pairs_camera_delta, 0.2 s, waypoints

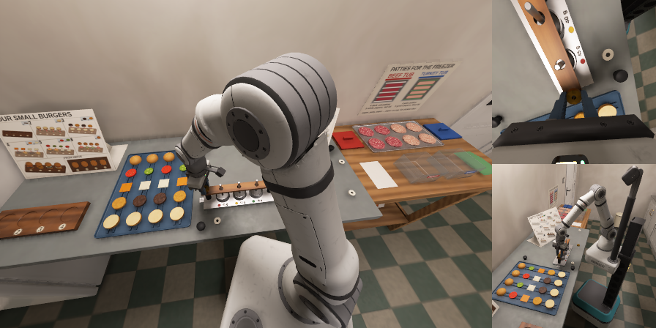R -167 99 668, 0 62 78, -17 77 -61, 27. Base. Head 15 52. Camera 684, 0 -62 -78

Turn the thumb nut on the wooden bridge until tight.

position x=+1 y=-1 z=+1 rotation rx=+0.5 ry=+11.5 rz=+14.5 grip=-13 | base forward=+0 left=+0 turn_left=+0.0 | head pan=-0.8 tilt=-0.1
